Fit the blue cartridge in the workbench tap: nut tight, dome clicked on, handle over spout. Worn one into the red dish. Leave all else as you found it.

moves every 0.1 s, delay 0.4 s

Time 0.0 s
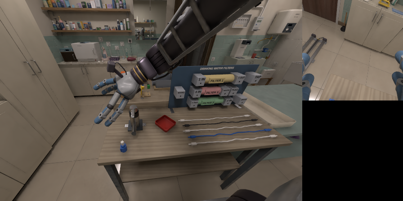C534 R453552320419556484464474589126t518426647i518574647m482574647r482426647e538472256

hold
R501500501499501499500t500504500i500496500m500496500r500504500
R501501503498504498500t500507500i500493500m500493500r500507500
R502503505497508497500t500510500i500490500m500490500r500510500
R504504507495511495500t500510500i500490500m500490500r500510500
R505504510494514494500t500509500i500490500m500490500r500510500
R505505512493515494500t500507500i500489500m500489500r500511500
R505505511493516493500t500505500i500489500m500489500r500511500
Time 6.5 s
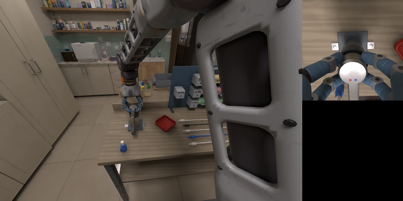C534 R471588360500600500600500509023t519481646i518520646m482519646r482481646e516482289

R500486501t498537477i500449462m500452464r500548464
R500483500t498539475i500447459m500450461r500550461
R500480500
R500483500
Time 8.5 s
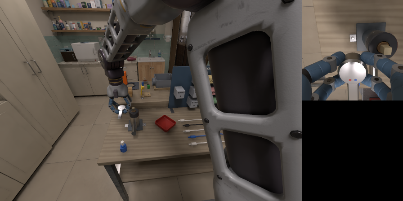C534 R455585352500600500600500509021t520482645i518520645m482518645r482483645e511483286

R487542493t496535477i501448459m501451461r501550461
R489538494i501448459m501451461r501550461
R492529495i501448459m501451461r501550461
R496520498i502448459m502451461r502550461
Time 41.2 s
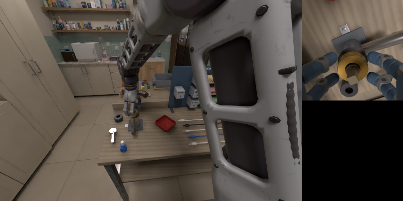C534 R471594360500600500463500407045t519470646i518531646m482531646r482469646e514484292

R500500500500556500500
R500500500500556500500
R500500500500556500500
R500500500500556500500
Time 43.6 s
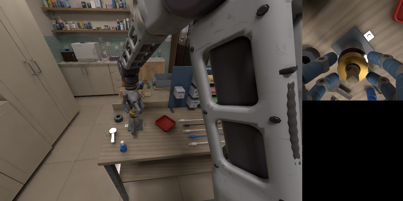C534 R471594360500600500579500439045t519470646i518530647m482530647r482469647e514484292

Rt500501501i500498500m500498500r500502500
R500500500500499500500t500504501i500495500m500495500r500505500
Rt500508500i500491500m500495500r500508500
R500500500500499500500t500506500i500495500m500495500r500505500
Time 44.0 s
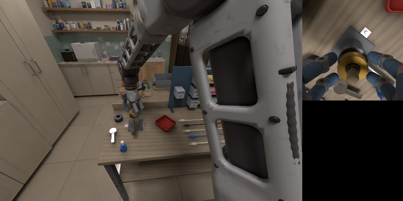C534 R471594360500600500572500431045t519470646i518530647m482530647r482469647e514484292

Rt500506500i500495500m500495500r500505500
Rt499500500i500500499m500494500r500501500
R500500500500496500500t500509497i500487496m500488496r500513496
R500500500500479500500t500526488i500464482m500465483r500536483
R500500500500460500500t500533483i500456475m500457475r500544475
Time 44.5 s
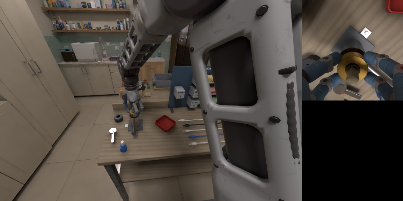C534 R471594360500600500573500432033t519476647i518525647m482525647r482475647e514484292

R500499500500451500500t499531484
R500499500500449500500t498529486i500458477m500459477r500541477
R500498500501448500500t498528486
R500498500501448500500
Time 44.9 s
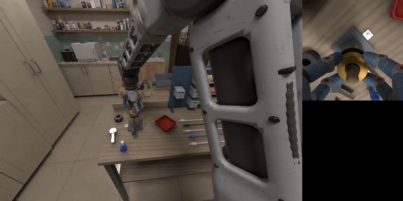C534 R471594360500600500586500448027t520479646i518522646m482522646r482478646e514484292

R500498500500449500500
R500498500500449500500
R500498500500448500500
R500497500500452500500
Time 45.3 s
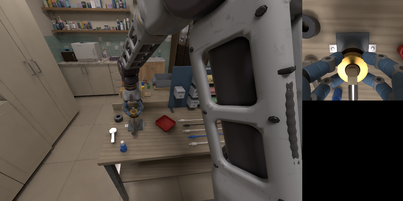C534 R471594360500600500598500521026t520480645i518522645m482522646r482478646e514484292

R500496500500470500500t498530485i500457475m500458475r500543475
R500496500500489500500t498534482i500452470m500453470r500547470
R500499500500498500500t498533482i500453470
Rt499528486i500459477m500460477r500540477
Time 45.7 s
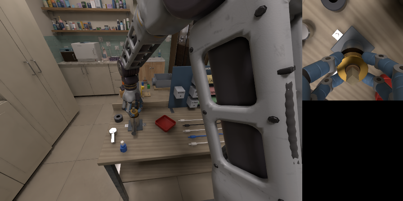C534 R471594360500600500556500583026t520480645i518522645m482522646r482478646e514484292

Ri500460478m500460478r500540478
Rm500461478
R500499500
R500497500
R500493500
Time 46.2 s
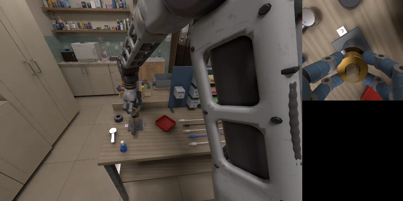C534 R471593360500600500541500591026t520480645i518522645m482521646r482478646e515484291

R500487500
R500482500
R500480500
R500481500
R500485500
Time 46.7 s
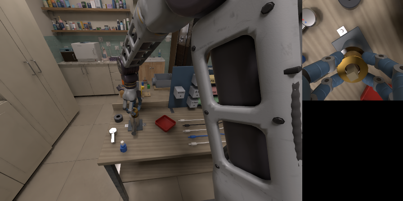C534 R471591360500600500541500591026t520480645i518522645m482521646r482478646e515483291

R500490500
hold
hold
R500500500
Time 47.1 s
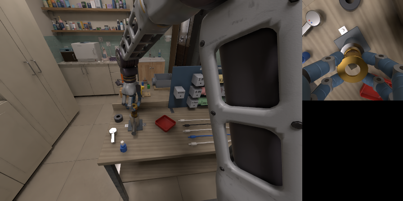C534 R471584360500600500541500591026t520480645i518522645m482521646r482478646e517482288

hold
R501499499t498527487i501460478m501460478r501540477
R503497497500503500500i501460478m501460478r501540477
R506496494500506500500i501460479m501460478r501540478
R512499490500511500500i501460479m501460478r501540478
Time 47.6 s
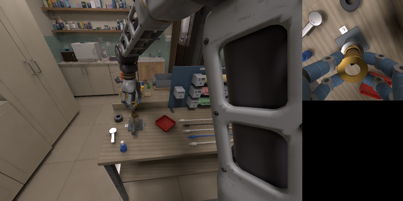C534 R471581360500600500541500591026t520480645i518522645m482521646r482478646e517481287

R517503485500515500500i501460478m501460477r501540477
R520510482500518500500i501460478m501460477r501540477
R521516481500519500500i501460479m501460478r501540478
R521520482500519500500i502460478m501460477r501540477
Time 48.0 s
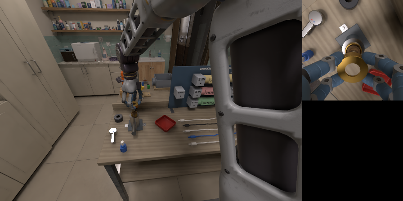C534 R473580358500600500547500589026t520480645i518522645m482521646r482478646e518480286

R519522483500519500500i502459478m502460477r502540477
R517525484500519500500i502460478m502460477r502540477
R515527486500519500500i502460478m502460477r502540477
R514529488500519500500i502460478m502460477r502540477
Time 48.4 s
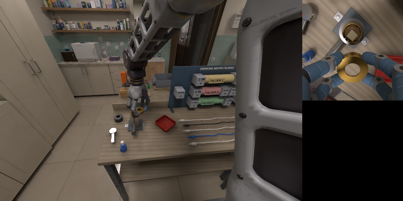C534 R482585351500600500568500573026t520480645i518522645m482521646r482478646e523478280

R513530488500519500500i502459478m502460477r502541477
R513530488500519500500t498530485i502457476m502458475r502543475
R513530489500518500500i502457476m502458475r502543475
R512529489499517500500t498528486i502460478m502460477r502540477
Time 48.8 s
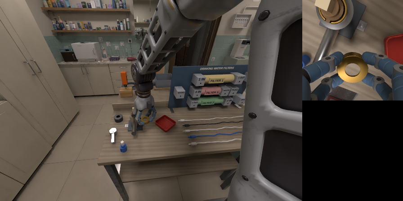C534 R489596344500600500586500551026t520480645i518522645m482521646r482478646e525477278

R511527490500516500500t498529485i502457476m502458475r502542475
R508523493500512499500t498529486i502458477m502459476r502542476
R504518496500506499500t498528486i502460478m502460477r502540477
R501511498500503500500i502460478m502460477r502540477
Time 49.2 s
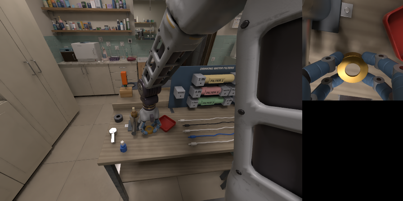C534 R494609339500600500597500525026t520480645i518522645m482521646r482478646e524478282

R500506499i502460478m502460477r502540477
R500502500i502459478m502460477r502541477
Ri502459478m502460477r502541477
Ri502459478m502459477r502541477
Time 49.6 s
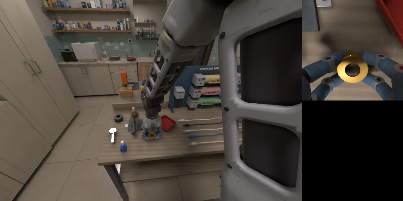C534 R497619337500600500599500511026t520480645i518522645m482522646r482478646e522480287

Ri502459478m502459477r502541476
Rt499522491i502468486m502468485r502532485
R500499500500499500500t499508498i501488497m501488497r501512497
Rt500499500i500499500m500500501r500500501
R500499500500499500500i500500499m500501500r500499500
Rt500500499i500500499
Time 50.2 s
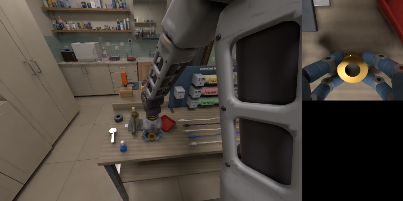C534 R497620337500600500599500510026t520480645i518522645m482522646r482478646e522480288

Rt500500499i500500499m500500499r500500499
R500499500t500498499i500502500m500502499r500499499
R500495500t499494500i500506500m500506499r500495499
R500491500501500501500t499492501i500507501m500507500r500493500
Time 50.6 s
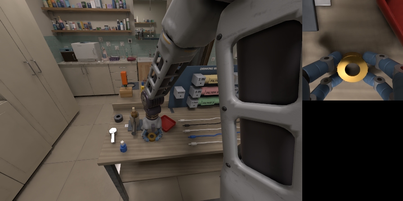C534 R497619337500600500599500511031t520477646i518524646m482524647r482476647e522480288

R499486501503501503500i500505501m500505501r500495501
R498482502505501506500t499498501m500502501
R495481504508502510500
R493483505510503513500
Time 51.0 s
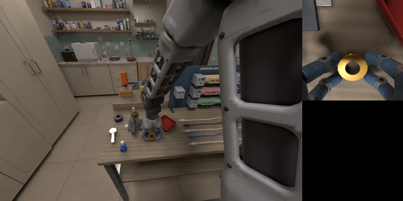C534 R497618337500600500599500511038t519473645i518527646m482527646r482473646e522480287

R492484505512503514500
R491484507514502513500
R490483508516501510500
R488483508516501508500
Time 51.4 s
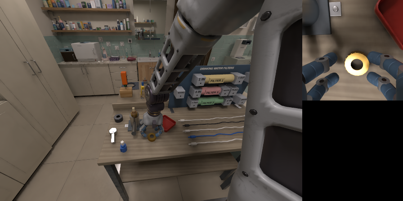C534 R495611338489599509599510509045t518470647i518531647m482531647r482469647e527477279

R490485506514501504500
R492488505511500501500
R492489505509500500500
R491489505508500500500
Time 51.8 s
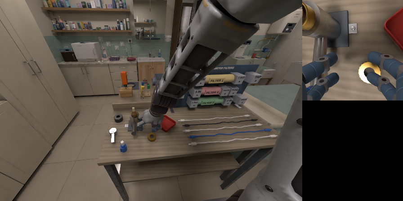C534 R490603342473591530596525511045t518470647i518531647m482531647r482469647e532474269

R490487506509500499500
R487483508512500496500
R485480509512501494500e498499493
R485480509509502493500e500504491
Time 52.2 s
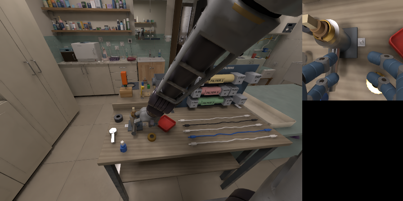C534 R487598345471585544596525514045t518470647i518531647m482531647r482469647e533473264

R486480509507502492500
R483475508505503490500
R481483512500504490500
R482488512497504492500
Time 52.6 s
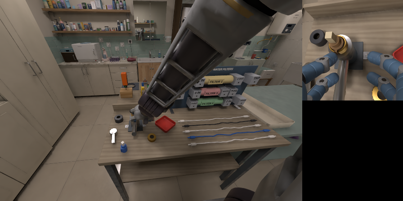C534 R481595348475579556597518519045t518470647i518531647m482531647r482469647e533473263

R485493510496503494500
R490497507497502497500
hold
hold
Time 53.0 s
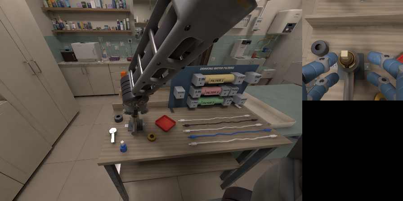C534 R475584353489578561599504513045t518470647i518531647m482531647r482469647e530473262

hold
R500503500t500503500i500496500m500496500r500504500
R499506501t500505500i500495500m500495500r500505500
R499511501t500505500i500495500m500495500r500505500
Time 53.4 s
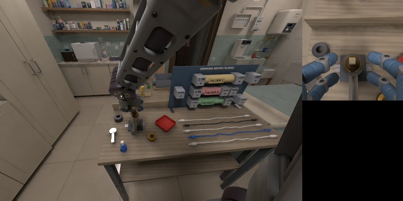C534 R472582356494581559599500511045t518470647i518531647m482531647r482469647e526474265

R499515501t500505500i500495500m500495500r500505500
R499516501t500505499i500493498m500493498r500507498
R500515500t500518493i500473490m500473490r500526490
R500511500t500501500i500499500m500499500r500501500
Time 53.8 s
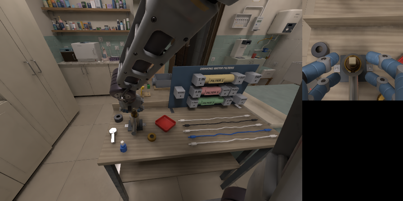C534 R471584356494581559599500511038t518473647i518527647m482527647r482473647e526474266

R500507500
Rt500490504i500512505
Rt500496502i500506502
Ri500502501
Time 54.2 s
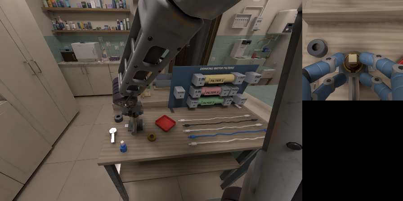C534 R471591356494581559599500511011t518485643i518513643m482512642r482488642e522475269

hold
Rt500503499i500497499m500499500r500501500
Rt500506499i500494499m500496500r500504500
hold
Rt500505500i500495500m500496500r500504500
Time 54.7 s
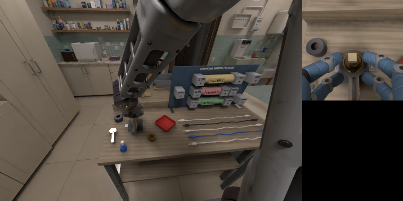C534 R471592356494581559599500511030t518477647i518523647m482522646r482478646e521475270

Rt500504500i500496500m500496500r500504500
Rt500504500i500496500m500496500r500504500
Rt500504500i500496500m500496500r500504500
Rt500504500i500496500m500496500r500504500
Rt500504500i500496500m500496500r500504500
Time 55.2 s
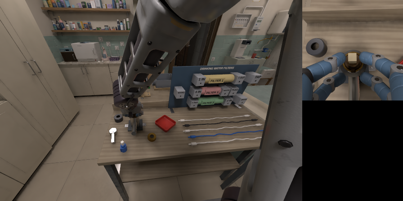C534 R471592356494581559599500511018t518483646i518518646m482519646r482481646e521475270

Rt500499500i500500501m500496500r500504500
Rm500496500r500504500
Ri500500499m500496500r500504500
Ri500500499m500495500r500504500
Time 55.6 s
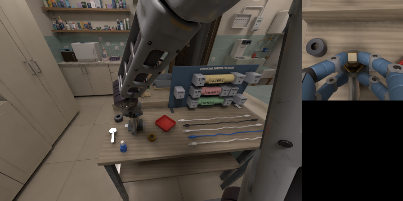C534 R471592356494581559599500511010t518487647i518514646m482514646r482486646e521475270

Rm500495500r500504500
Rm500495500r500504500
Rt500509497i500488496m500489495r500511495
Rt500525487i500465480m500468478r500533478
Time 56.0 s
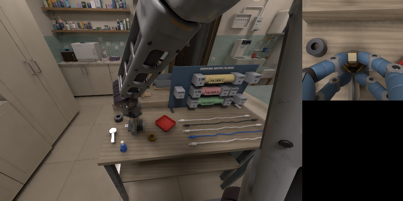C534 R471592356494581559599500511011t518486647i518514647m482510646r482490646e521475270

Rt500499500i500501500m500498500r500503500
Rt500515493i500478489m500477487r500523488
Rt500529481i500460471m500459468r500541468
Rt500539471i500449454m500449448r500550449
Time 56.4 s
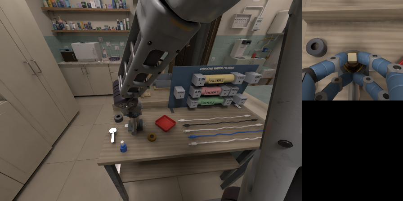C534 R471592356494581559599500511009t518487646i518513646m482506647r482493647e521475270

R500499500m500450449
R500496500
R500492499
R500487499
R500480500
R502476500501500499500
